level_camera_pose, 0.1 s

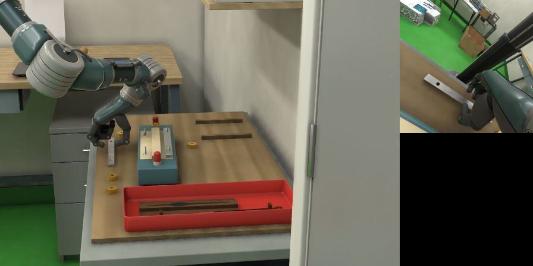R -232 597 1626, 0 100 0, -99 0 -13, 14, tips 17 26 107, 17 67 108, 7 44 74, -10 40 66, -22 39 60. Base. Camera 623, 0 32 95, 100 0 0
R442649657500600500401500487014t500500500i500500500m500500500r500500500l500500500 B500500500

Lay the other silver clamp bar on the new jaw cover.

R442651657500600500401500487014t500499500m500500499
